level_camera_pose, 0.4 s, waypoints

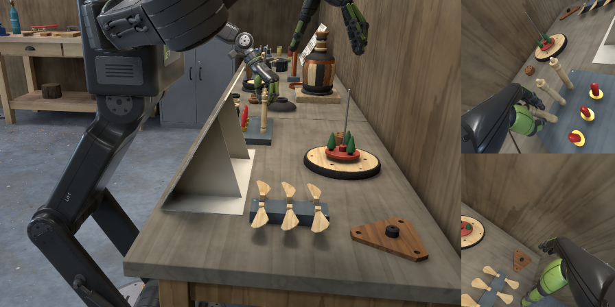R 179 89 789, 0 100 0, 99 0 -12, 96, tips 15 -12 123, 21 106 124, 4 106 125, -13 107 122, -28 104 102. L 129 359 1449, 1 100 0, -80 1 60, 14, tips 15 -31 125, 24 -59 126, 6 -60 126, -10 -40 66, -21 -39 59. Base. Camera 464, 0 36 93, 100 -1 0
R545522447500600500599500488096t500500500i500500500m500500500r500500500l500500500 L532590612501600500420501560014t500500500i500500500m500500500r500500500l500500500 B500500500

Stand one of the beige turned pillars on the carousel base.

L532590612501600500420501560000t500494499i499504499m500502499r500500498l500500498
